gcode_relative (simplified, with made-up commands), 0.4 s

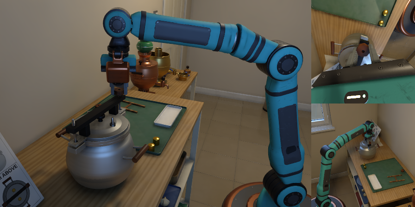R 730 240 272, 0 0 -100, -93 -36 0, 32. Camera 414 994 601, 22 -88 -42, -97 -26 4

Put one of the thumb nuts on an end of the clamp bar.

G91 G1 X0.8 Y0.4 Z0.0 A0.1 B0.0 C-44.4 S0.0
